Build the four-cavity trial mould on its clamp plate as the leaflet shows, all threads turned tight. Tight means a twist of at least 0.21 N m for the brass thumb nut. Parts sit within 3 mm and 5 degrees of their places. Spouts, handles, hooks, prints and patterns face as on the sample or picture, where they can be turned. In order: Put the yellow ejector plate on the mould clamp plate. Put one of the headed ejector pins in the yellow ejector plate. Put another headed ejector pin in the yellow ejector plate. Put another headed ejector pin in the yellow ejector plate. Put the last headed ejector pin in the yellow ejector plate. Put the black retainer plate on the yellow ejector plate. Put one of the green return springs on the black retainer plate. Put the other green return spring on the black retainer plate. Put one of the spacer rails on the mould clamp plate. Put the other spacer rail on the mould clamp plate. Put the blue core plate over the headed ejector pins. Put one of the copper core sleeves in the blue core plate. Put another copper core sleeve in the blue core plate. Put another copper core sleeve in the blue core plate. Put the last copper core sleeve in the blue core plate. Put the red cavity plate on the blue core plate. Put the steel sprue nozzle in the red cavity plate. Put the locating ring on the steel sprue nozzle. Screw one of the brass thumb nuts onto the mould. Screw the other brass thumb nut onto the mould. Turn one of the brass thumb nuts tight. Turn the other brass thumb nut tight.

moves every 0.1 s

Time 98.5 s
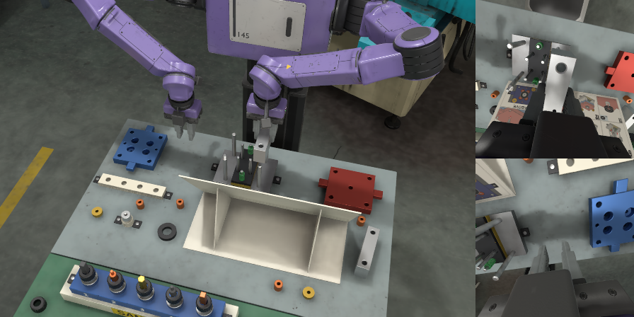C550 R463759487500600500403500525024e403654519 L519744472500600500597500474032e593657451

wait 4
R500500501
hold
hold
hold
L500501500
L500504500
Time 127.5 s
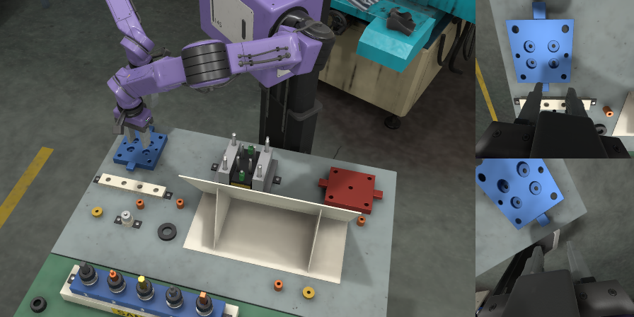C550 R430764527500600501417500556040e403657586 L427766485500600500592500460040e483662447

R499517476499474500500e497517475 L475533473500483500500
R500524479499475500500e496521477 L485529484500488501500
R500528483499478500500e497524479 L492522492
R500529489500484500500e497522482 L497513498500497501500
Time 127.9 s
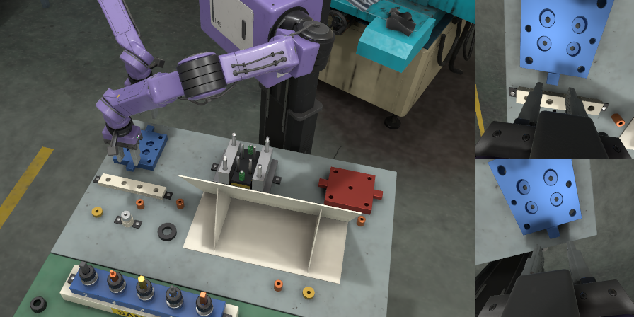C550 R430771520500600500405500532040e402663578 L420776478500600500597500475040e481671448

R500524494500490500500
R500515498
hold
hold
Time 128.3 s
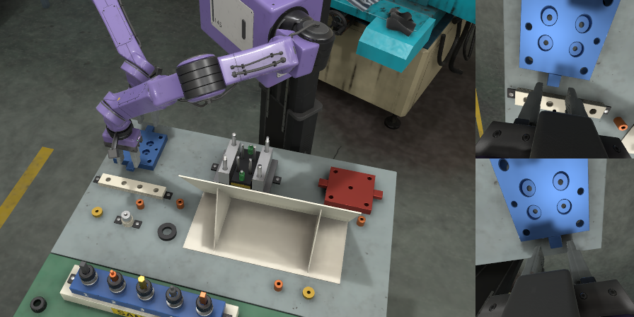C550 R430777518500600500403500523040e401667575 L420777478500600501597500476040e481672449

hold
hold
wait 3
R500498499 L500498500
L500497500
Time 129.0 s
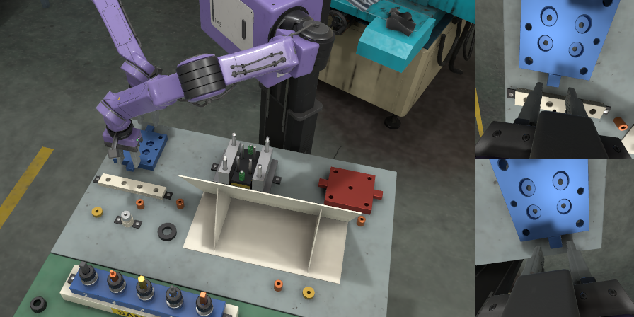C550 R430777518500600500403500524040e401667575 L420777478500600501597500476040e481672449

R500498499
hold
R500499500
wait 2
R500505502 L499505501
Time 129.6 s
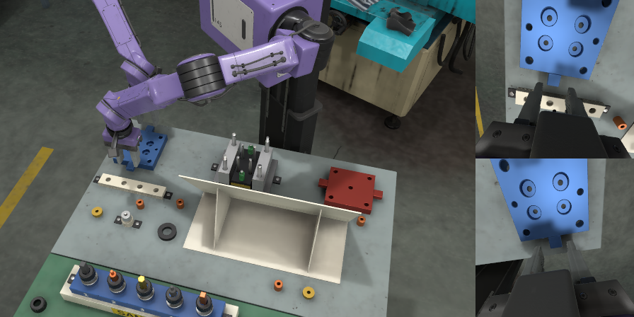C550 R430777518500600500403500523040e401667575 L420777478500600501597500476040e481671448

R500510503499501500500 L498510503499500500500
R500519504 L498520503
R500525503 L498525503
R500525502 L499525502
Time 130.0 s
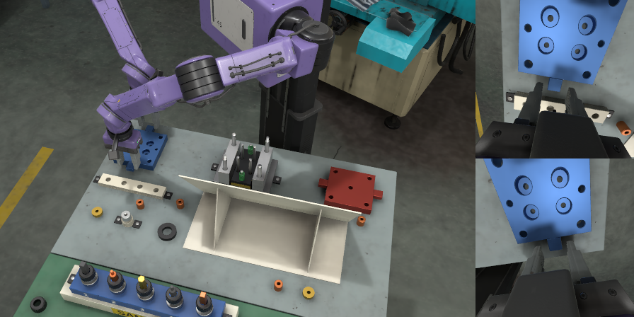C550 R430781519500600500403500524040e401670574 L420781478500600500597500476040e479675450

R500520501e499515495 L500520501
R500512500e499510498 L500512500
Re500506499
hold
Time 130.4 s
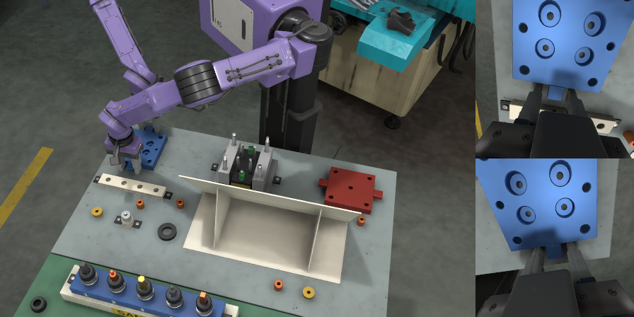C550 R430786519500600500403500524040e401673573 L419786479500600500597500476040e479678452

hold
hold
R500500500500500500460 L500500500500500500460
hold
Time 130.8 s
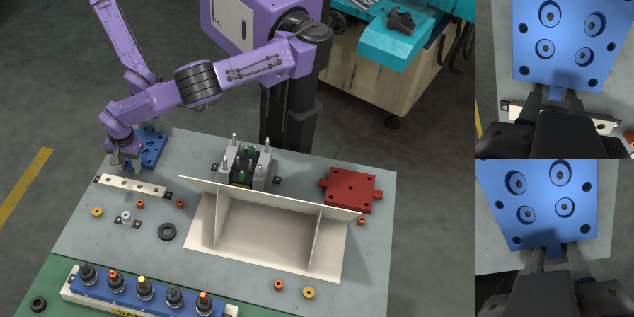C550 R430786519500600499403500524040e401674573 L419787479500600500597500476039e479678452

hold
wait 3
R500495501 L501495500
R500488501 L501488501500499500500
R502474501500498500500 L505474500500497500500e505480492
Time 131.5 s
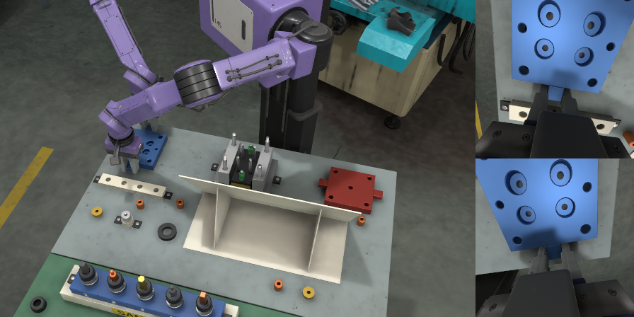C550 R430786520500600500403500524024e401673573 L420787479500600500597500476024e479678452

R504461501500496500500 L511461500500495500500
R511453503500490501500e502471515 L526453500500489500500
R517450504500484501500 L540451501500483500500
R521454504500479500500 L552454502500478500500
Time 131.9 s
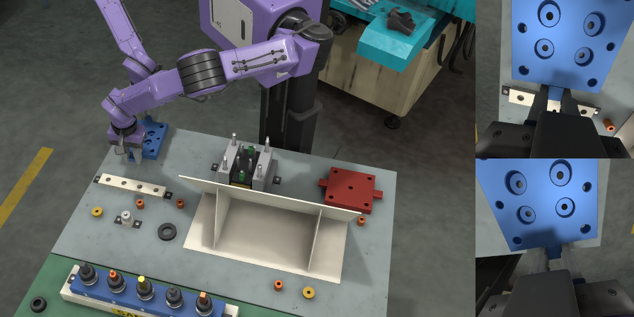C550 R432773520500600500401500516024e401665577 L425774479500600500599500485024e482665447

R523459504500476500500 L558459503500476500500
R524464503499475500500 L561464504500475500500e529444495
R525467502499475500500e504485503 L562467506500474500500e530448499
R526469501499474500500 L563469507500474499500
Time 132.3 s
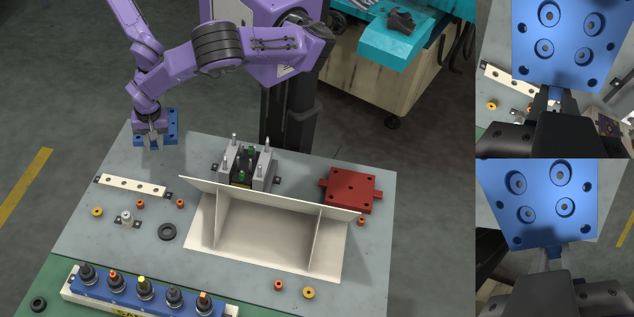C550 R439762521500600500401500489024e403657579 L443762479499600499599501511024e491647445

R526470499500475500500 L563471508500474499500
R526471498500475500500 L562471509500474499500
R526472497499475500500 L560472511500475500500
R525474496499477500500 L556474511500476500500
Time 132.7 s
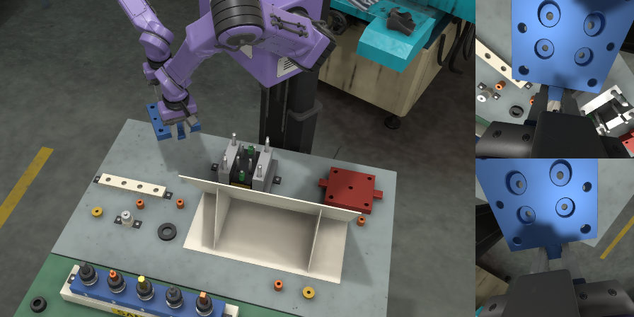C550 R447753521500600500407500462024e405653578 L462753482500600499593500538024e501632449

R522476496499479500500e504492494 L549477510500479500500
R517481497500484499500e503495495 L537482508501484499500
R512487497500489499500 L525487506501489499500
R506492498 L514492503
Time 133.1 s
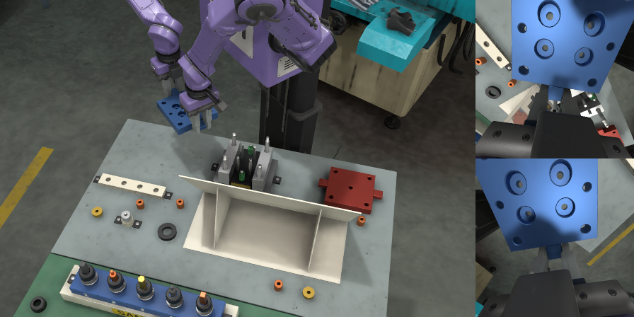C550 R453747520500600500416500445024e406650576 L476747484500600500583500555024e510622453

L507496502500497500500
R501497500499499500500
hold
hold
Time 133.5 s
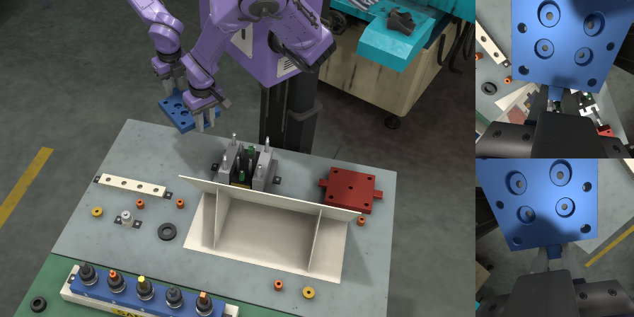C550 R453746519500600500418500443024e406650575 L477746485500600500582500557024e511621454

hold
hold
hold
B500500506
B500500517
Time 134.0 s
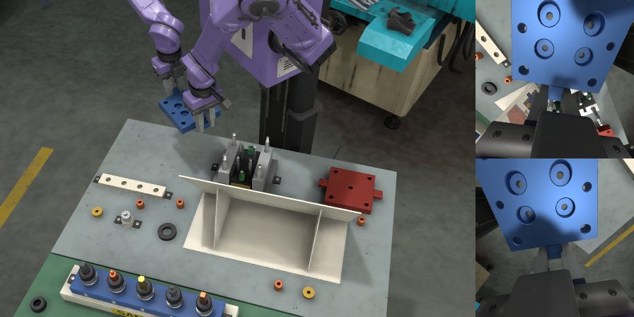C550 R453746519500600500418500443024e406650575 L477746485500600500582500558024e512621454

B500500531
R501496499 L502497499 B500500544
B500500555
B500500564
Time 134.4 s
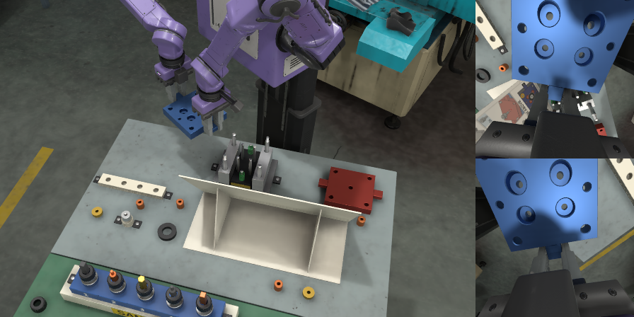C550 R456746513500600500424500435024e404650562 L483746481500600500576500565024e522621453

L502498500500499500500 B500500571
R501498500 B501500577
L501498500 B501500581
R501498500 B500500582
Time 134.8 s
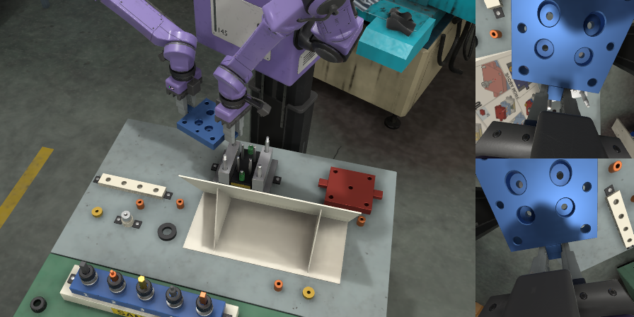C550 R465746498500600500441500419024e403650536 L499746473500600500559500581024e542621455

B500500582
B500500579
B500500574
B500500566
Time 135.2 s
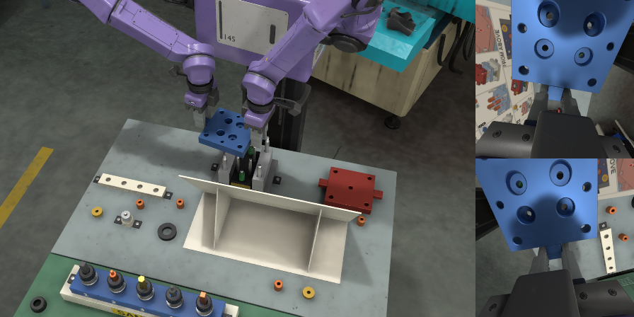C550 R478746486500600500460500408024e408650510 L516746470500600500539500592024e562621462

B500500557
B500500547
L499498501500500500500 B500500535
B500500522
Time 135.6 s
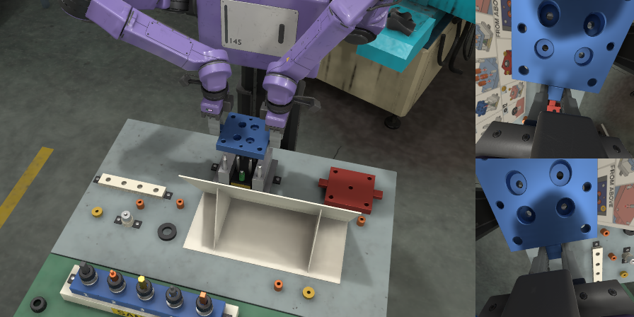C550 R486746481500600500474500404024e414650494 L527746470500600500526500597024e573621468

R499498501 B500500509
R498500501 L498501501
hold
R499500501
